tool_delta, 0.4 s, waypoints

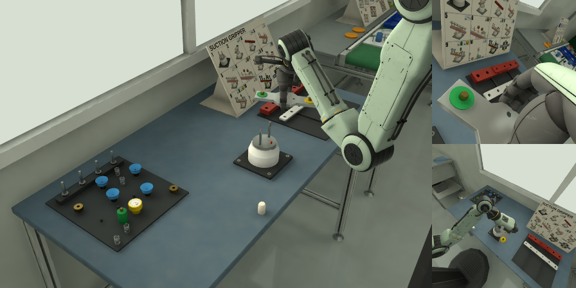R 219 698 1268, 1 100 1, 21 -1 98, 78, tips 19 7 149, 31 104 150, 8 103 150, -14 52 67. Base. Camera 916, 0 57 82, 100 1 0

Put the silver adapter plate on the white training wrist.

R548431532502499542485t503542494i499480498m499480496r500500500 B500500500
